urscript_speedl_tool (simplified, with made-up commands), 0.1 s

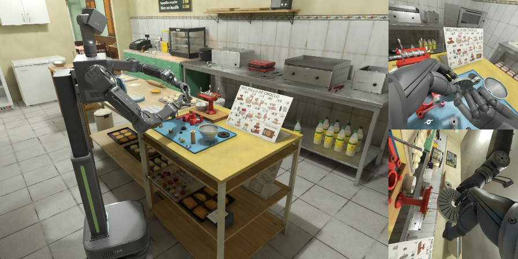R -50 556 1660, 86 19 48, -36 -45 82, 26, tips 13 12 91, 14 67 91, 6 36 57, -9 35 49, -19 34 45. L -66 519 1695, 28 67 -69, -89 -9 -44, 2, tips 12 -32 104, 20 -47 105, 3 -46 105, -9 -35 47, -18 -35 43. Base. Camera 765, -1 42 91, 100 3 0

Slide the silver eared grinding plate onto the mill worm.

right: speedl(in_tool([0.000, 0.000, -0.008, 0.00, 0.00, 0.00]), a=5)
right: rq_move(165)
right: set_thumb([0.000, 0.000, 0.000])
right: set_index([0.000, 0.000, 0.000])
right: set_middle([0.000, 0.005, 0.013])
right: set_ring([0.000, 0.000, 0.000])
right: set_little([0.000, 0.000, 0.000])
left: speedl(in_tool([0.000, 0.000, 0.000, 0.00, 0.00, 0.00]), a=5)
left: rq_move(255)
left: set_thumb([0.000, 0.000, 0.000])
left: set_index([0.000, 0.000, 0.000])
left: set_middle([0.000, 0.000, 0.000])
left: set_ring([0.000, 0.000, 0.000])
left: set_little([0.000, 0.000, 0.000])
set_base([0.000, 0.000, 0.00])
